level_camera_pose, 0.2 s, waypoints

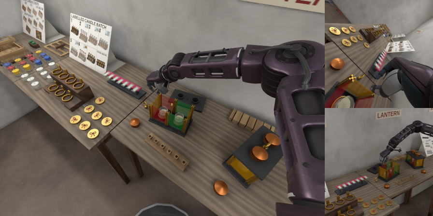R -33 423 455, 1 99 15, -83 -8 56, 8, tips 12 25 104, 13 53 106, 6 37 62, -8 34 55, -18 33 50. Base. Head 4 50. Camera 592, 0 76 65, 100 0 0
R492606364501599515417492556008t500500500i500500500m500500500r500500500l500500500 B500500500 E500500

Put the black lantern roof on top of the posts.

R492605363501599515417492556007 B507513499
